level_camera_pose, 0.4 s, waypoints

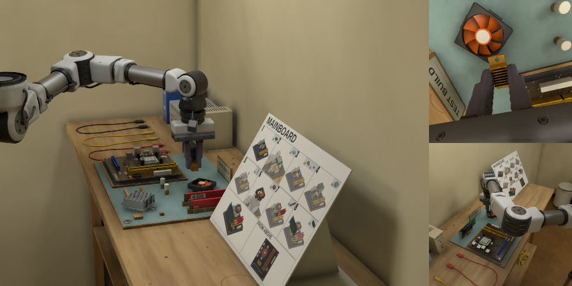R -56 658 1846, 1 100 0, -97 1 -25, 19. Camera 728, 0 31 95, 100 0 0
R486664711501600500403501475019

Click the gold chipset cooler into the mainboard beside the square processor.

R451665733500600500404500472000
